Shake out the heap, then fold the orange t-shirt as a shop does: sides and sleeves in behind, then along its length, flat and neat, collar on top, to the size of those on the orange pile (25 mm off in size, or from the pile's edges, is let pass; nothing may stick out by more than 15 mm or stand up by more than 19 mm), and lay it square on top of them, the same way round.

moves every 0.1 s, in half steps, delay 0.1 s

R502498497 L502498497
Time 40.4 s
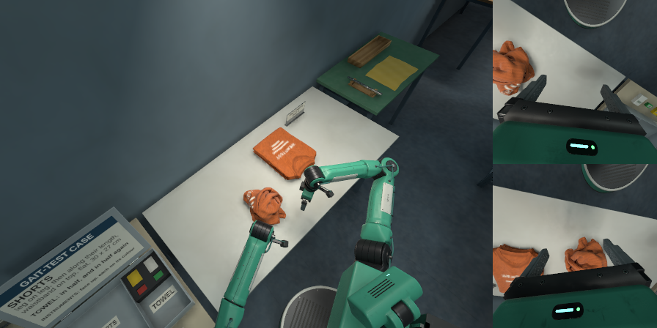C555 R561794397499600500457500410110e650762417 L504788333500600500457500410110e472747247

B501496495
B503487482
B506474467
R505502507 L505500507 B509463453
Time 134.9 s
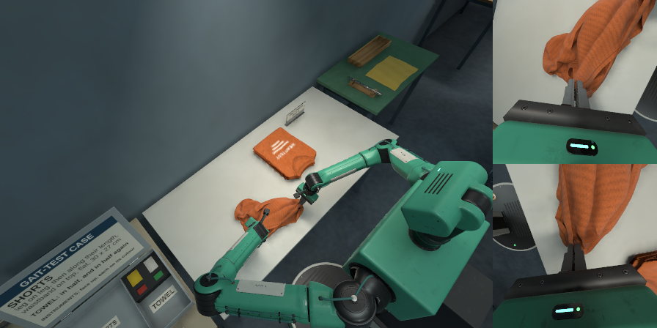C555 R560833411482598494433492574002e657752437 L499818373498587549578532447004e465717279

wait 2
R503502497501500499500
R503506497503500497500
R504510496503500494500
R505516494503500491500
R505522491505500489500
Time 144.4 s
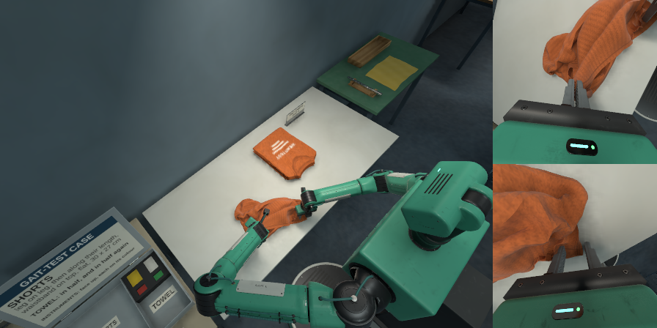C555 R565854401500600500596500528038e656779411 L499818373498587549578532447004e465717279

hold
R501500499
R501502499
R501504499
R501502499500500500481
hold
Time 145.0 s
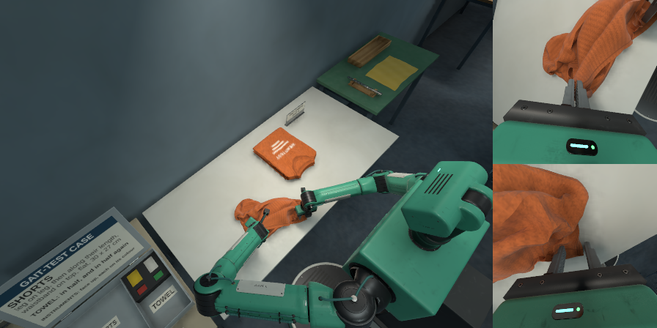C555 R565855401500600500596500528038e656779411 L499818373498587549578532447004e465717279

hold
R503500500
R503502500501500501491
R503502500501500501491
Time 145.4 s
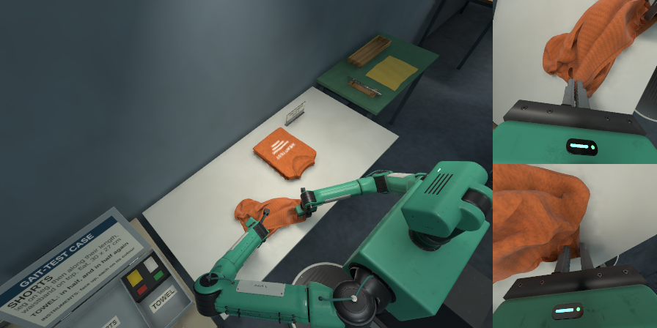C555 R565855401500600500596500528010e656779411 L499818373498587549578532447004e465717279

R501502499500500500495
R501504499500500500495
R503502500
hold
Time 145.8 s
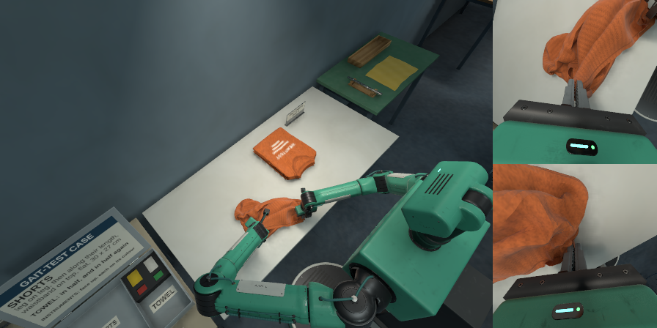C555 R565855401500600501596500528003e656779411 L499818373498587549578532447004e465717279

hold
hold
hold
hold
hold
R503504500
hold
R503502500
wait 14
R503504500
hold
R503502500
hold
hold
hold
hold
hold
hold
hold
hold
R503504500
hold
R503502500
hold
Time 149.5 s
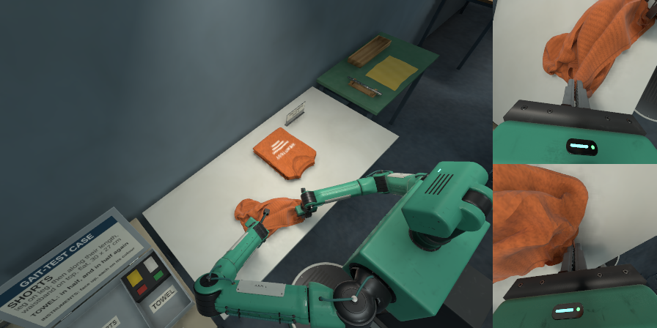C555 R565855401499600501596500528003e656779411 L499818373498587549578532447004e465717279

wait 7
R503504500
hold
R503502500
hold
hold
R503498500 L501496499
R503494500 L501494499
R501484501 L501490499
R500474503 L501486499
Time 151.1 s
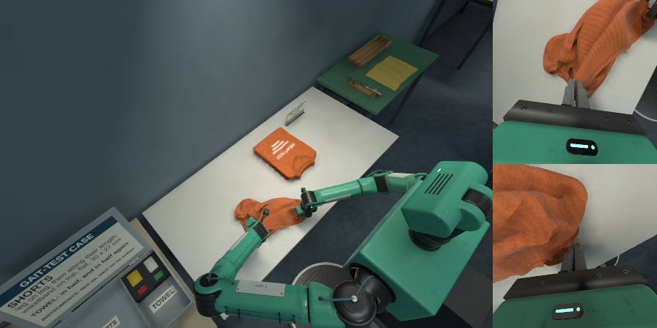C555 R565854401500600501596500528003e656779411 L499818373498587549578532447004e465717279

R499466504 L501482499
R499458504 L500480500
R499450507501498501500 L500476500500498500500
R498446511504496501500 L499470499
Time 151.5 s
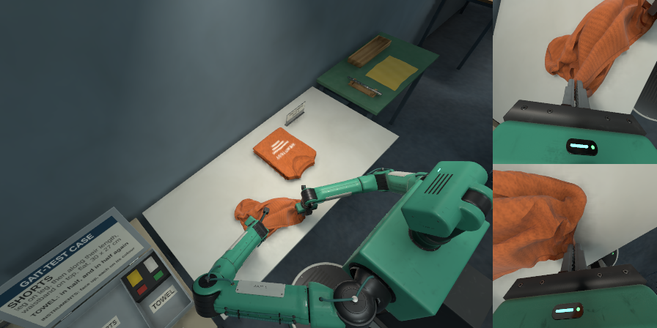C555 R564846402499600501596500528003e657777414 L499814373498587549578532447004e464714278

R495440514506492503500 L497462500501496499500e496472499
R493434516509490505500 L497456503503494497500
R494428521509488505500 L497452503503494497500
R492424523509488505500 L497448503503494497500
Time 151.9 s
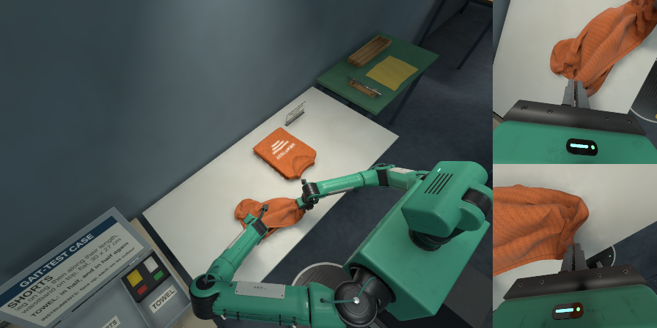C555 R563832405496600506594501534003e657772420 L498806374497586551581532450004e463709276

R489418526510488507500 L496440504503492497500
R491416530511486505500 L494436503503492497500e497466489
R488414533511484505500 L494430503503492497500e497460489
R487410534513484507500 L495424506504492498500e497460486
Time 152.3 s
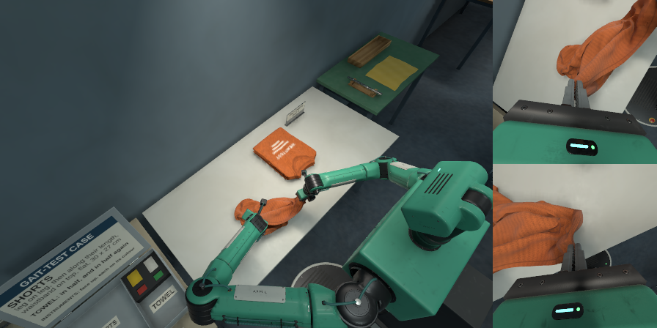C555 R561814412491599514590502544003e657765427 L496792375496585552584531456004e463702272

R488404536514486508500 L495420506504492498500e497462486
R488402536513484507500e493478519 L493418504503490497500e500460486
R487398537513484507500e490456534 L493412504504490496500e501458487
R487398534513484507500 L493412504504490496500e502458486
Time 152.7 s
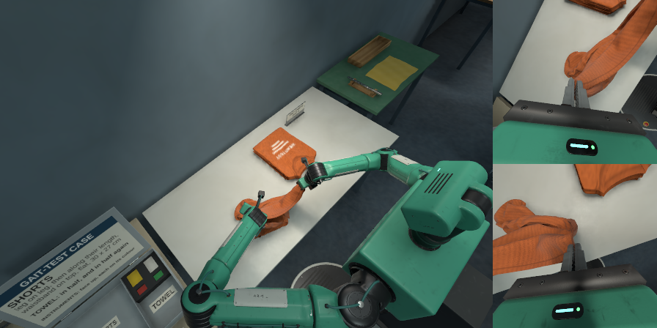C555 R558793420483596522583502555003e655757434 L494775376494584554587531463004e463693268

R487396534514484508500 L492410506504490496500e504460487
R488396530513482510500 L493410504504490498500e504462487
R489392526513482510500 L496408504506492497500e505464486
R491390521513482510500 L494408503507492496500e507468484
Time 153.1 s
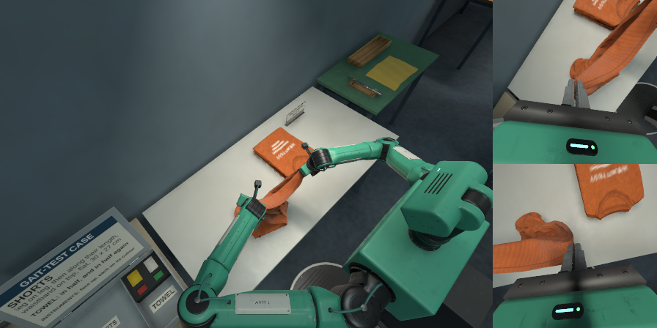C555 R555770427473592529575501566003e653746441 L493755378492582557591530470004e463684263

R491390519510480510500 L493408502508492494500e506472479
R489390517507478513500 L493408502510492493500e506472479
R491392516507480513500 L494408503511492494500e507474481
R493392516507480513500 L494408503510492495500e507476484
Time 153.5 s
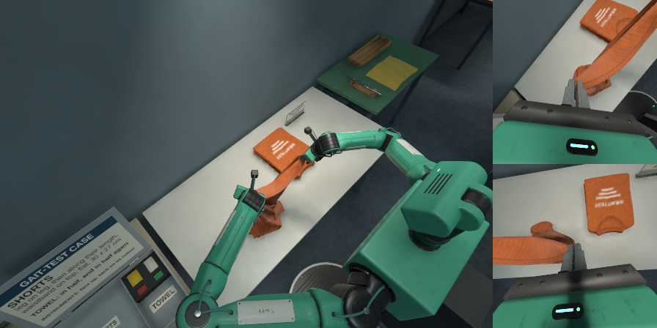C555 R552746431461587531564501577003e653736446 L491735379492578562594527478004e465678258

R493392516510480512500 L496408502510494495500e507480484
R492394514510480512500 L496410502511494494500e508478486
R492398512507480513500 L494412500510494493500e508478488
R493400510506480511500 L494412500508494494500e505482491
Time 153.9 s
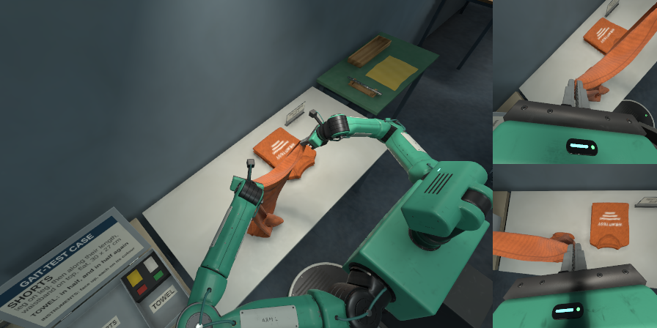C555 R551722435449581530551501586003e652726450 L489715379492574567596525484004e467672254

R495406509507482510500 L494416500510494495500e507480496
R495406509509484511500 L496418502510494495500
R496412507506484511500 L497422500510494495500
R497416506506484511500 L496426499507494496500
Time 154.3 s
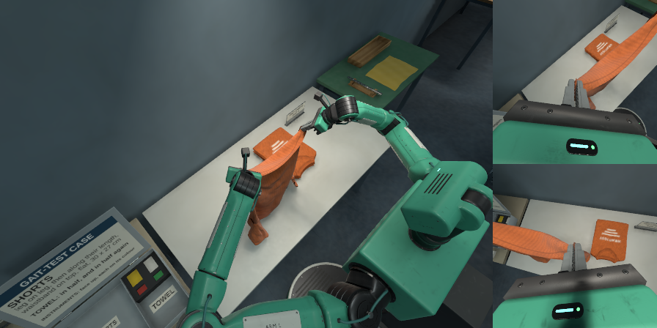C555 R549701437439575527539499592003e650717452 L487697380492569572597522490004e468668252

R497422503507486510500 L496432499507494496500
R499426501506486508500 L499432499508496497500e507480501
R499432501504488507500 L499440499506496497500
R499438501504488507500 L499444499506496497500
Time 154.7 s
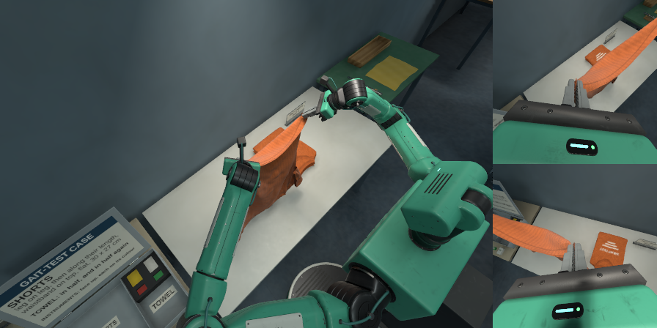C555 R548685438431569523529497596003e647710453 L486683380491566575598519495004e470664251

R499446501504490507500 L499450499506496497500
R500454500504492507500 L497458497506496497500
R501462499503494506500 L500464497
R503468497503494503500 L501472496503498500500
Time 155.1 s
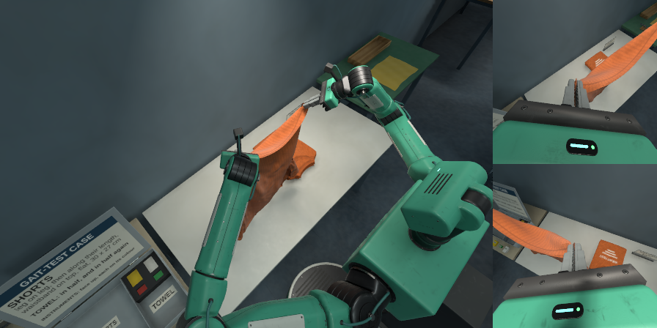C555 R548674438427565520522495597003e646706453 L485673380491563577599517498004e470662251

R501476499501496501500 L501480499503498500500
R501486499501498501500 L501488499
L501494499
L501496499
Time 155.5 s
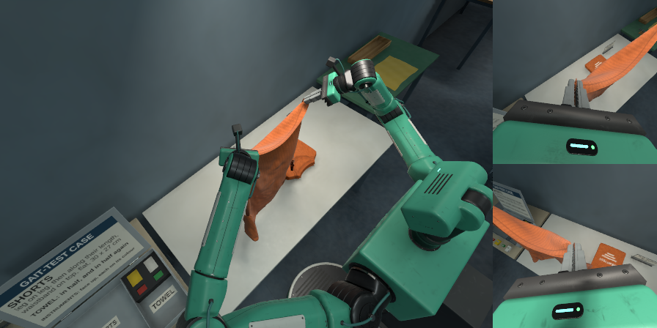C555 R547670438426564519519494598003e645704453 L485669380490562578599517499004e470662251

hold
hold
hold
hold
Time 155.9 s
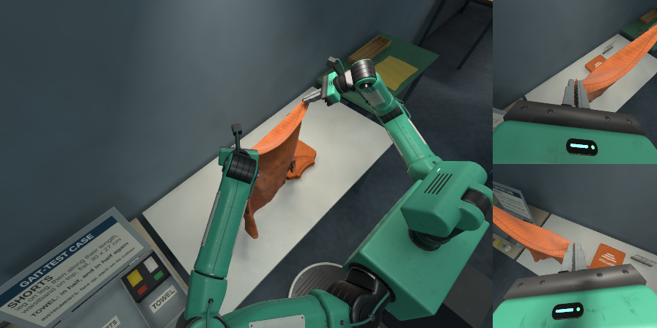C555 R547670438426564519520494598003e645704453 L485669380490562578599517499004e470662251

L504498496
hold
hold
hold
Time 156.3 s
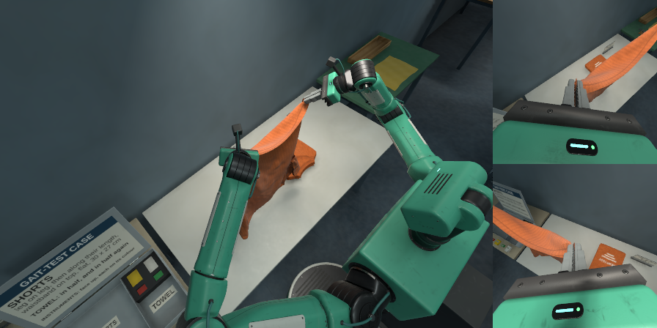C555 R547670438426564519520494598003e645704453 L485669380490562578599517499004e470662251

hold
hold
hold
hold
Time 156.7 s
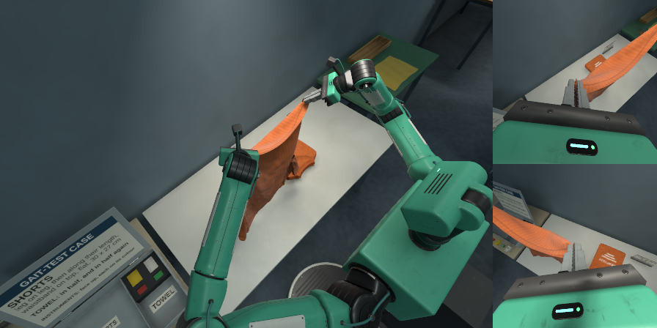C555 R547670438426564519520494598003e645704453 L485669380490562578599517499004e470662251

hold
hold
hold
hold
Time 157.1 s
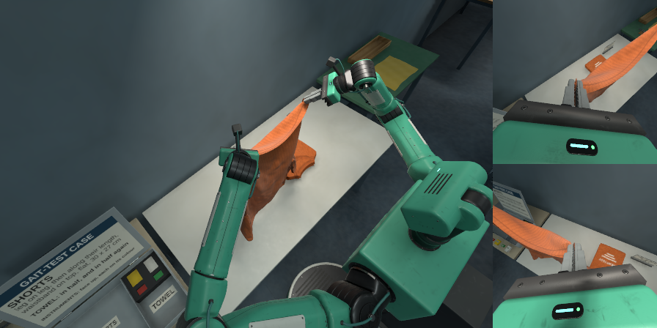C555 R547670438426564519520494598003e645704453 L485669380490562578599517499004e470662251

hold
hold
hold
hold
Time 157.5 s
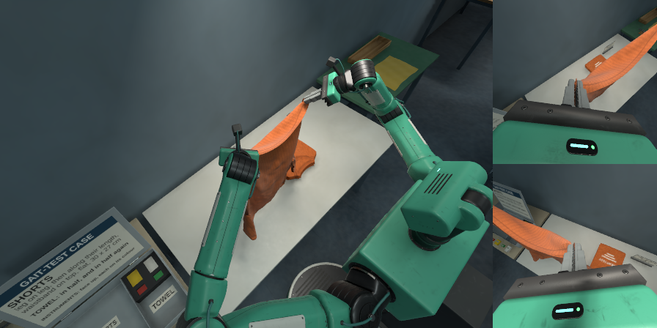C555 R547670438426564519520494598003e645704453 L485669380490562578599517499004e470662251

hold
hold
hold
hold
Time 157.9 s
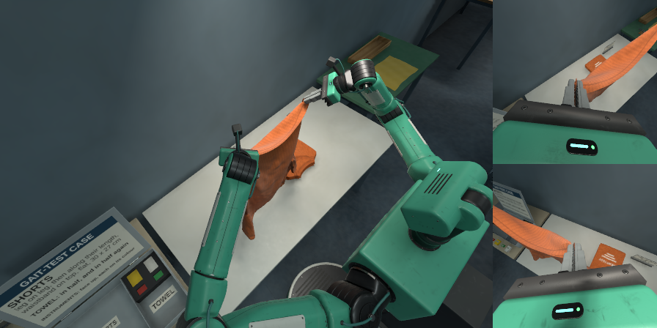C555 R547670438426564519520494598003e645704453 L485669380490562578599517499004e470662251

hold
hold
hold
hold
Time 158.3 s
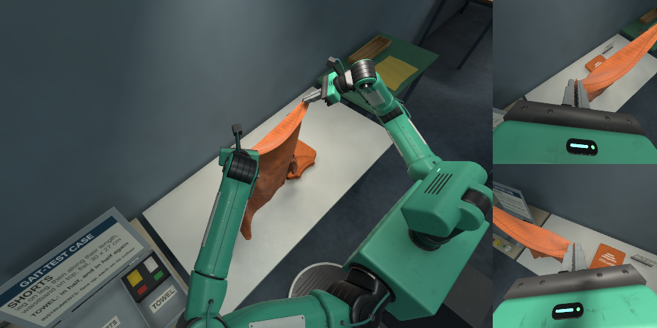C555 R547670438426564519520494598003e645704453 L485669380490562578599517499004e470662251

hold
hold
hold
hold
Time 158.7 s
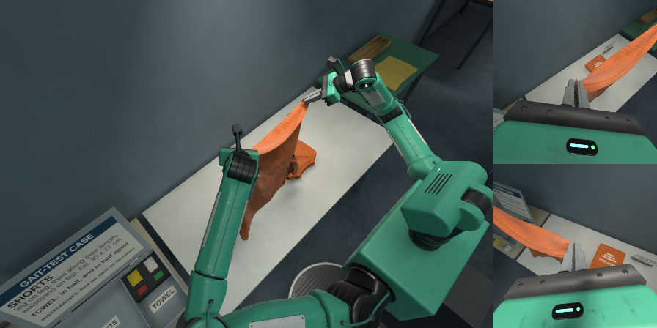C555 R547670438426564519520494598003e645704453 L485669380490562578599517499004e470662251

hold
hold
hold
hold
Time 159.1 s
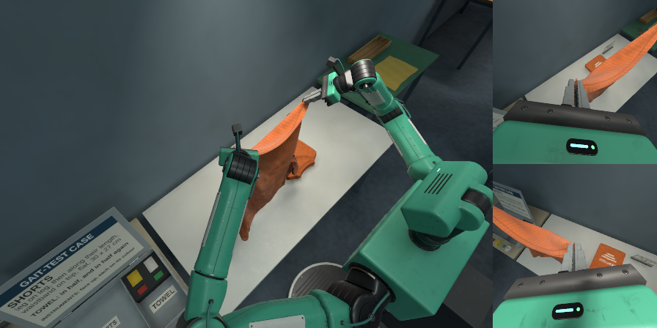C555 R547670438426564519520494598003e645704453 L485669380490562578599517499004e470662251

hold
hold
hold
hold
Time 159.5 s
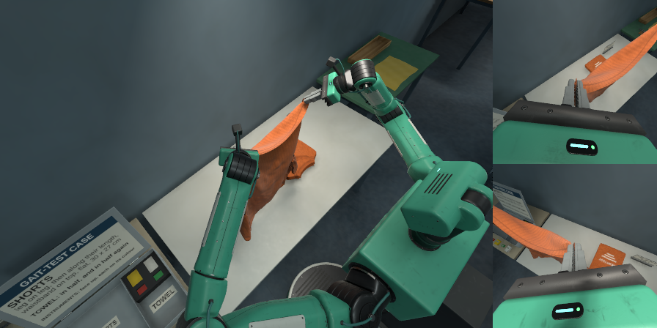C555 R547670438426564519520494598003e645704453 L485669380490562578599517499004e470662251

hold
hold
hold
hold
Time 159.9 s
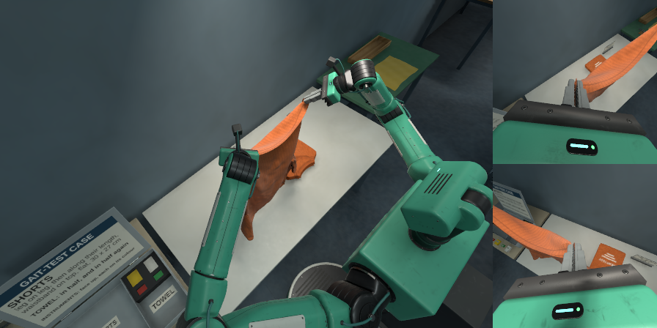C555 R547670438426564519520494598003e645704453 L485669380490562578599517499004e470662251

hold
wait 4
R504496498
R504496498497500500500 L504496498500502503500
L504496498499506507500
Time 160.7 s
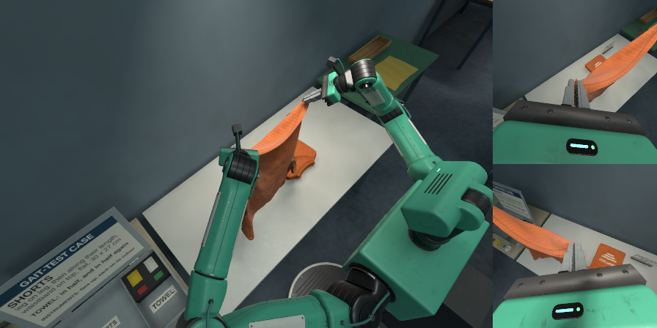C555 R548670438426565518520495598003e645704453 L485669380490562578598518498004e470662251

R503496497497500500500 L503496497497508509500
R503496497496500499500 L503496497497508509500
R504496498496500499500 L504496496498508511500
R504494498496500499500 L504496496496510513500
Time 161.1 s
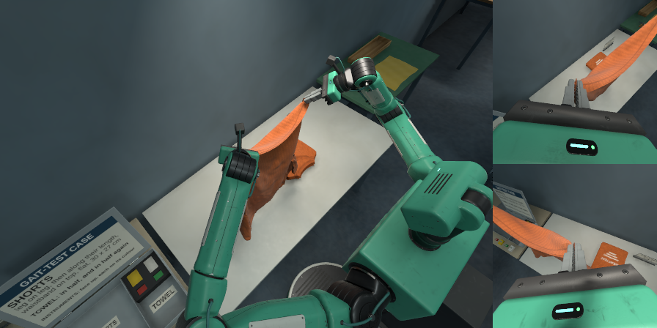C555 R548669438426566516519498598003e644704453 L485669380491563577596525491004e470662252

R506494497493500499500 L506496497498512514500
R504494496493500499500 L504496498496514516500e502494504
R504494498493500499500 L503496497495514517500
R504494498493502499500 L503494497496514519500
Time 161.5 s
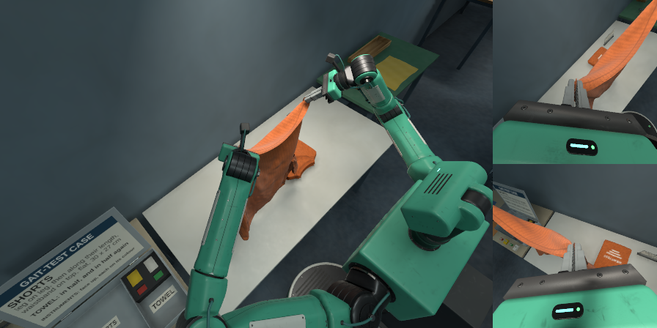C555 R548668438427567513519503598003e643703453 L485668379491564576592535481004e471661252

R506496497491502497500 L504494496496516519500
R506494497491500497500 L503496494495518520500
R504494498491500497500 L501496496495518523500
R504494498490500499500 L503494497495518523500
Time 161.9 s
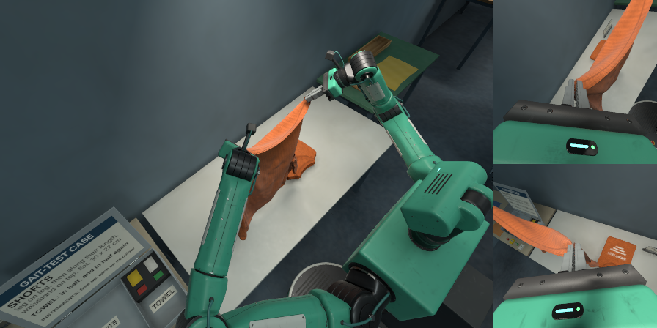C555 R548668438429569509520509598003e642703453 L485668379491565575582548468004e471661252

R506494497490500499500 L503494497495520523500
R506494497489500498500e504492501 L504496496494520524500
R504494498489502498500e507484501 L503496494494520524500
R506494497491502497500e507486501 L501494496494522524500
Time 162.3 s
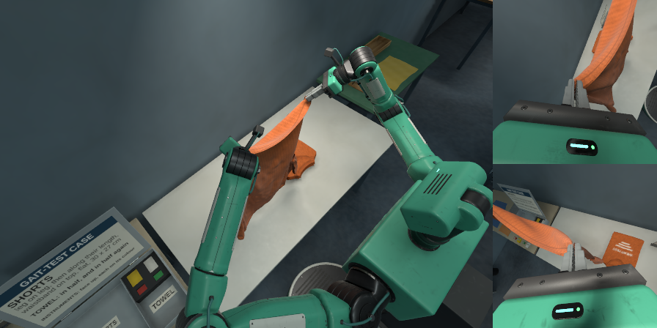C555 R549667438430571503521517596003e643701453 L485667379490567574566560454004e471660253

R506498497491500497500 L501496496494522524500
R507498498489500498500 L501498496495522526500
R504498498487502499500 L501498496495522526500
R504498498489502498500 L503498497496524524500
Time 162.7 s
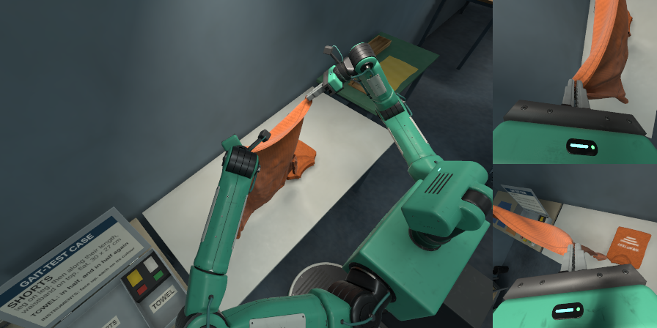C555 R550667438431572497522524594003e644700453 L485667378490568572544568442004e471660254

R504498498489502498500 L503498497498526523500
R506498497487504499500 L501498496498528523500
R504498498490504499500 L501496496498528523500
R506498500490502499500 L503496497498526523500
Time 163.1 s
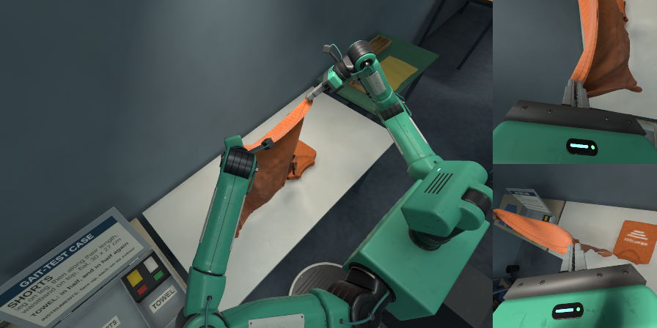C555 R550667438432573493525532591003e643700453 L485667378493568573519573434004e470662253

R506498500489502498500 L503498497498526520500e500502503
R506498500489504498500 L503498497498526520500
R504498498490504499500 L501496496498524520500
R504498498490502499500 L501498496498524520500
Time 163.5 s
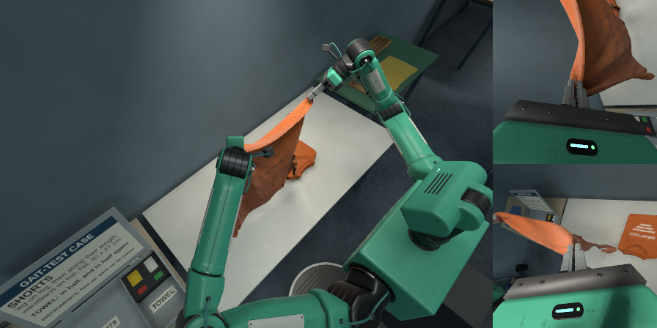C555 R550667438433573488527539588003e643701453 L485666378497568573495573432004e470663253

R504498498490502499500 L501500496499524521500
R506498500490504499500 L500498497498524520500
R504498501490504499500 L501496499496522519500
R504498501492502500500 L503498497498522517500
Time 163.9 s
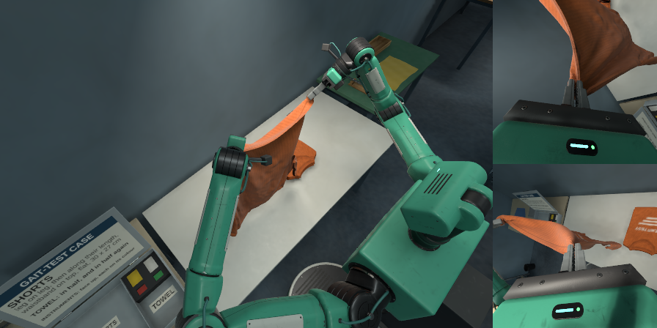C555 R551667439434573484530546584003e643702453 L484667377500569572472569433004e469664254

R504498498492502500500 L503500497499520518500
R504498498492502500500 L501498496499518516500
R504498498493502499500 L501498496499518516500
R503498500493502499500 L501498496499518513500
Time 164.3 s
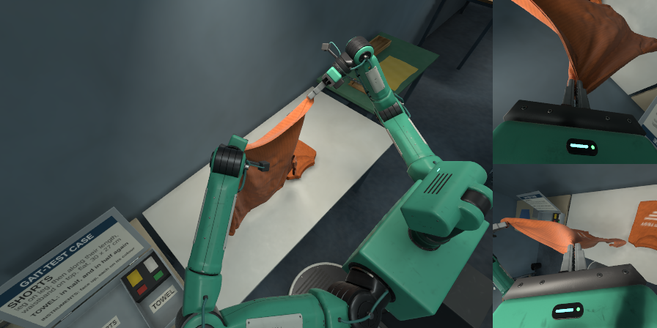C555 R551667439433572480531551580003e643702453 L484667377502570571454564439004e469665255

R503498500493502499500 L500498497499516513500
R503498500493502499500 L500498497499514513500
L501498499499512510500e500496506
R504498498497500500500 L503498497500510508500
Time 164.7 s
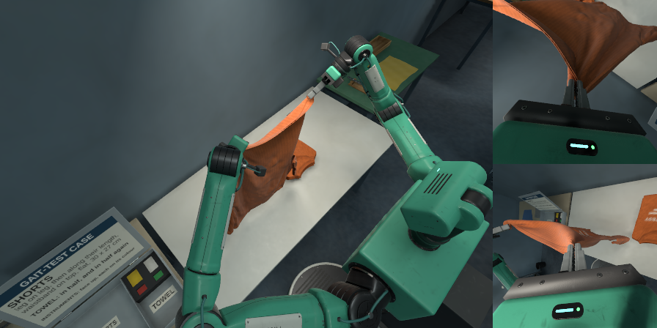C555 R551667440434572478533554578003e643703453 L484667377504571570442559444004e469665255

R506498497497502500500 L503496497500508508500
R504498498497502500500 L501498496500506506500
R504496498497500500500 L503498497499504504500
L503498497500504503500
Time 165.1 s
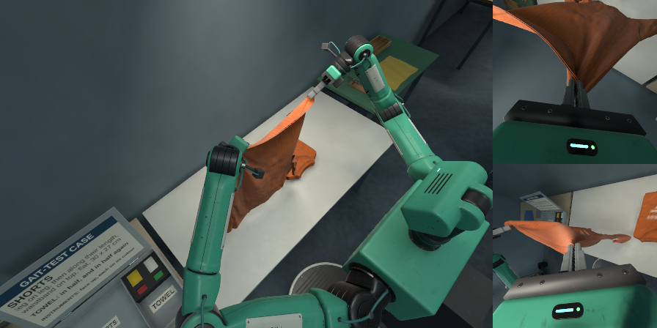C555 R551667440434571476533556576003e643703453 L484667377504571570437556446004e469665255

R501498499
L503498497500500500500
R503498497
hold
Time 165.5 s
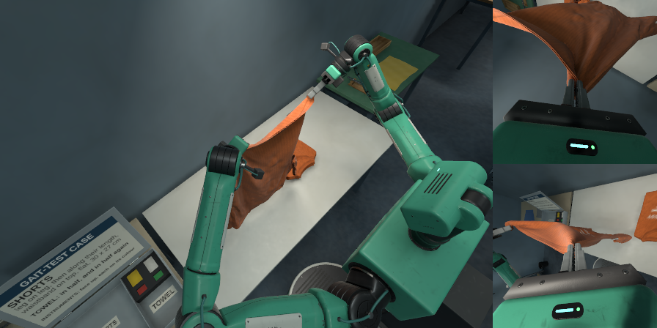C555 R551667440434571476533556576003e643703453 L484667377505571570437556447004e468666255

hold
L501498499
hold
L501498499
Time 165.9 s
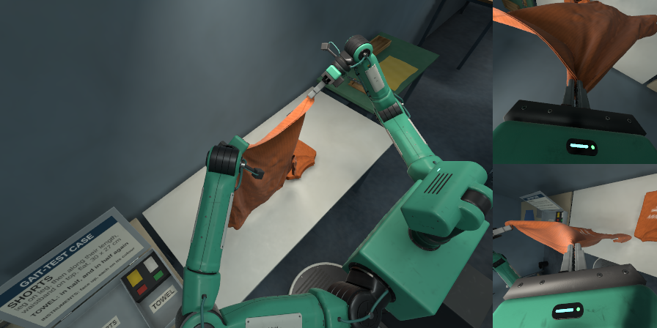C555 R551667440434571476533556576003e643703453 L484667377505571570437556447004e468666255

hold
hold
hold
R504498498 L501498496
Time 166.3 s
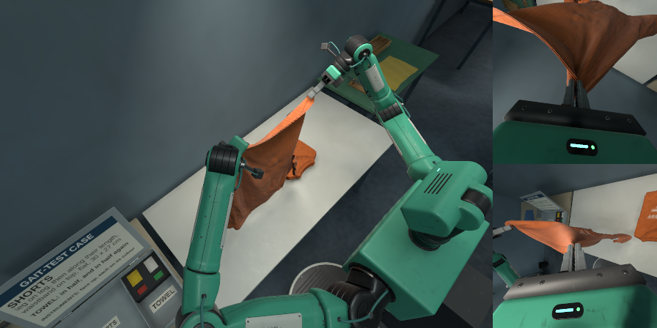C555 R551667440434571476533556576003e643703453 L483667377505571570437556447004e468666255

R507498501 L498498493
R507498501 L497498494
R507498501 L497498494
R506498503 L498498493
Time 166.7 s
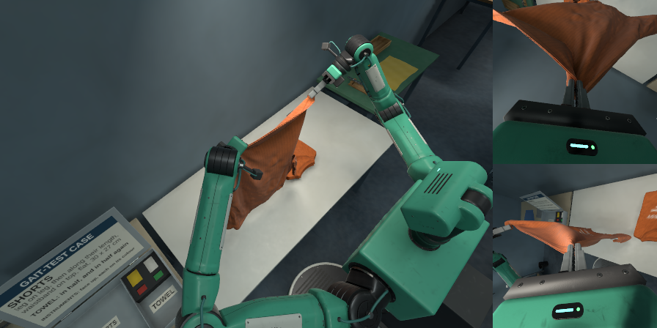C555 R552667440434571476533556576003e644703453 L482667376505571570437556447004e468666255

R506498503 L500496494
R507498501 L500496494
R509498503 L498498493
R509498503 L498498493
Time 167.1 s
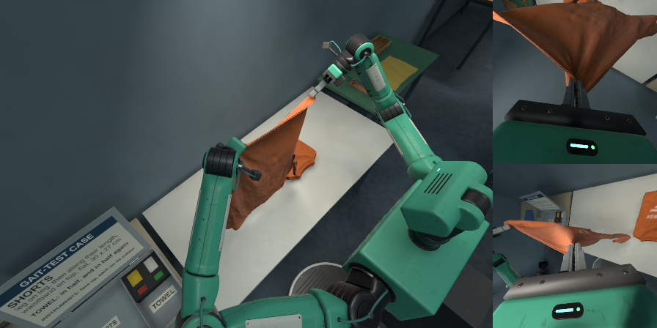C555 R553667441434571476533556576003e645703453 L482667375505571570437556447004e468666254

R507498501 L498498493
R507498501 L497498494
R507498501 L497498494
R507498501 L498498493
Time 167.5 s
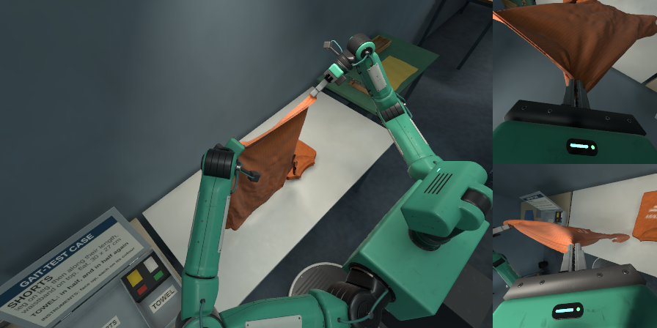C555 R554667442434571476533556576003e646703453 L481667375505571570436556447004e468667253

R507496501 L498496493
R507496501 L498496493
R506498503 L498498493
R506498503 L498498493
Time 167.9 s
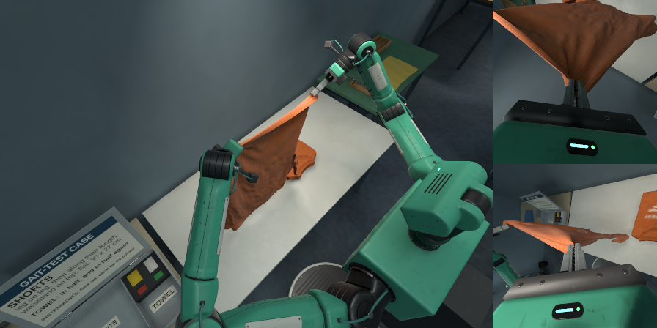C555 R555667443434571476533556576003e646703453 L480667374505571570437556447004e468667252

R507498501 L498498496
R509498503 L498498496
R509498503 L498498493
R501498496 L504498498
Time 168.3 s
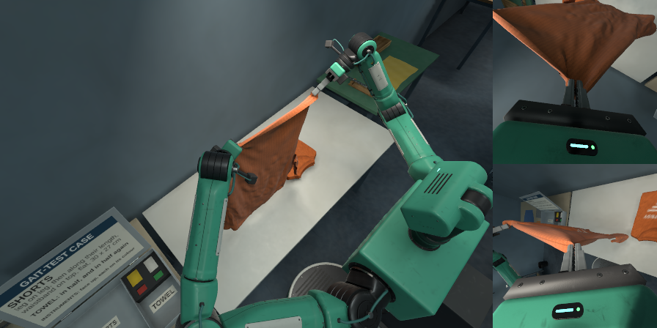C555 R556667444434571476533556576003e647703453 L479667373505571570437556447004e468668252

hold
hold
hold
hold
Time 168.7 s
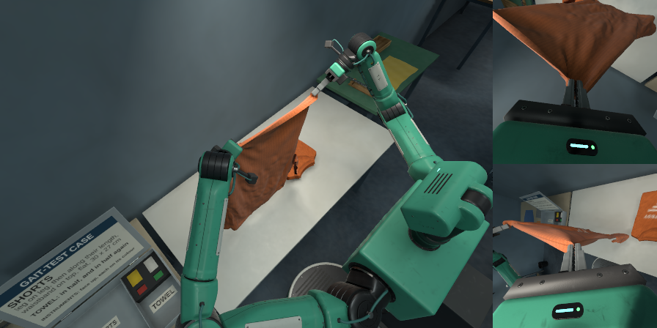C555 R555667443434571476533556576003e647703453 L479667373505571570437556447004e468668252

L503496497
hold
hold
hold
hold
